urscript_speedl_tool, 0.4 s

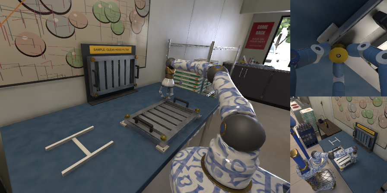R 186 379 913, 0 100 -1, -44 -1 -90, 23, tips 0 -21 146, 17 12 145, -15 8 144. Base. Camera 1301, 3 39 92, 100 -7 0

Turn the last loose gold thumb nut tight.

speedl(in_tool([0.001, 0.001, 0.000, 0.00, 0.00, 0.40]), a=5)
rq_move(240)
set_thumb([0.000, 0.000, 0.000])
set_index([0.000, 0.000, 0.000])
set_middle([-0.002, 0.003, 0.001])
set_base([0.000, 0.000, 0.000])
